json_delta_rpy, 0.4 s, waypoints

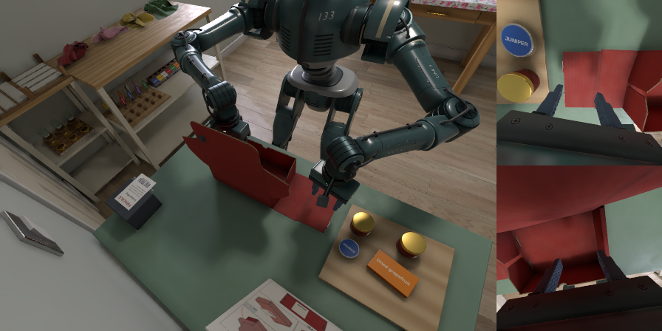R 500 -46 112, 0 -1 -100, 1 -100 1, 66. L 501 261 68, 0 -8 -100, -19 -98 8, 60. Base. Camera 856 338 704, -43 -42 -80, -55 82 -14

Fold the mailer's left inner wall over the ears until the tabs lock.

{"right": {"position": {"x": 0.3, "y": 3.3, "z": 0.1}, "rotation": {"roll": 0.0, "pitch": 0.0, "yaw": -0.1}}, "left": {"position": {"x": -0.4, "y": 8.9, "z": -5.6}, "rotation": {"roll": 0.2, "pitch": 0.9, "yaw": 10.5}}, "base": {"forward": -0.1, "left": 0.0, "turn_left": 0.0}}
